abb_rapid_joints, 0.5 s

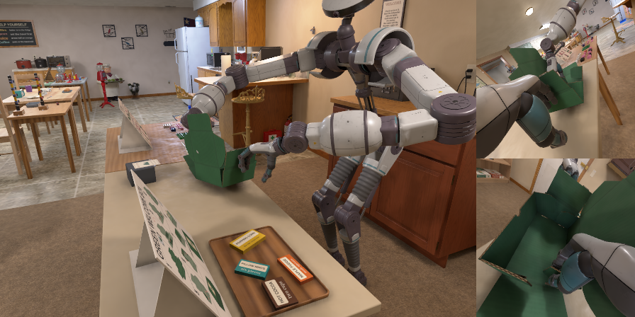R joints 99 35 -99 74 118 -49 -66, 774 -87 42, 1 0 -100, 1 100 0, 0, tips 23 45 153, 31 64 153, 6 60 150. L joints 70 65 -67 111 92 -29 -31, 652 194 115, 18 -26 -95, -50 81 -31, 68, tips 21 -14 153, 30 -104 155, 5 -101 154. Torso joints 475. Base. Camera 1126 1207 586, -35 -87 -35, -93 38 -2
T_ROB_R: MoveAbsJ [99.2,34.6,-98.7,74.4,118.1,-49.2,-66.1], vmax, fine, tool0;
T_ROB_R: g_MoveTo 0.0;
T_ROB_R: Set_thumb [23.5,45.0,153.1];
T_ROB_R: Set_index [30.8,63.7,152.6];
T_ROB_R: Set_middle [6.4,59.8,150.0];
T_ROB_L: MoveAbsJ [70.3,65.2,-66.5,110.8,92.4,-28.7,-30.5], vmax, fine, tool0;
T_ROB_L: g_MoveTo 68.2;
T_ROB_L: Set_thumb [21.4,-13.6,153.3];
T_ROB_L: Set_index [30.0,-103.5,154.8];
T_ROB_L: Set_middle [5.4,-101.0,154.3];
Set_torso [475.2];
Set_base [0.0,0.0,0.0];

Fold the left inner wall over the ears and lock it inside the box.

T_ROB_R: MoveAbsJ [98.0,33.3,-98.3,72.3,118.8,-50.1,-68.4], vmax, fine, tool0;
T_ROB_R: Set_thumb [24.7,76.2,140.4];
T_ROB_R: Set_index [29.2,49.3,146.1];
T_ROB_R: Set_middle [6.6,57.3,149.0];
T_ROB_L: MoveAbsJ [67.9,64.8,-64.0,107.5,105.0,-32.5,-46.5], vmax, fine, tool0;
T_ROB_L: g_MoveTo 69.3;
T_ROB_L: Set_thumb [21.3,-13.2,153.1];
T_ROB_L: Set_index [29.6,-102.6,154.9];
T_ROB_L: Set_middle [6.1,-104.4,155.3];
